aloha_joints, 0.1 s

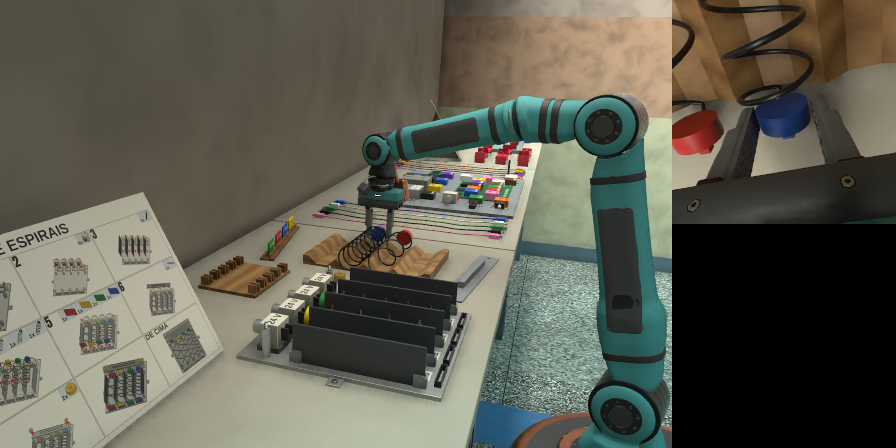R joints 29 7 99 0 73 75, 635 -322 888, 0 0 -100, 97 -25 0, 44. Base. Camera 543 1214 1348, 13 -95 -27, -99 -14 2
[0.513, 0.119, 1.735, 0.005, 1.283, 1.306, 0.40, 0.000, 0.000, 0.000]

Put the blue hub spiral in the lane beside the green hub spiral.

[0.514, 0.120, 1.734, 0.006, 1.285, 1.304, 0.22, 0.000, 0.000, 0.000]
